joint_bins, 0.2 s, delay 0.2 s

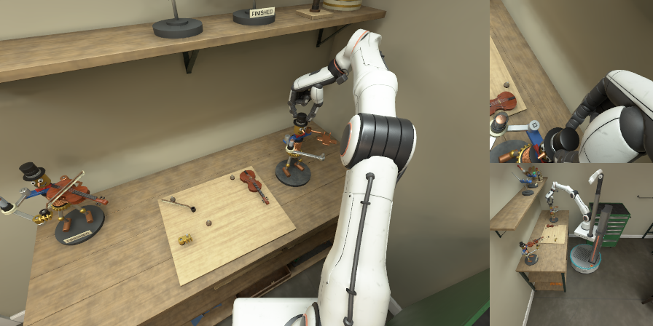R joints 16 44 46 6 97 -107, 768 -67 321, -2 -1 -100, 52 85 -2, 19, tips 21 38 177, 22 92 178, 10 63 98, -14 59 89, -31 57 80. Torso joints 534. Base. Head 0 45. Camera 24 156 803, 70 0 -71, 0 -100 0

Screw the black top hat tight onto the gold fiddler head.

128 128 128 128 128 128 31 115 133 128 140 123 128 128 128 128 128 128 128 128 128 128 128 128 128 128 128 128
